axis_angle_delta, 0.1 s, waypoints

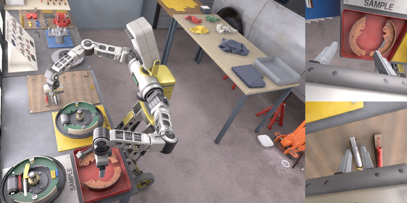R 559 -187 23, 0 0 -100, 100 2 0, 23. L 421 454 206, 0 0 -100, -7 -100 0, 90. Base. Camera 572 998 1165, -38 -62 -68, -91 36 18

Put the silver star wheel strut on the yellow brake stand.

right position: 0.0 0.0 0.1; gripper: 0.0
left position: 0.0 0.0 0.0; rotation: -0.45 -0.31 0.84 0.8
base: 0.0 0.0 0.0
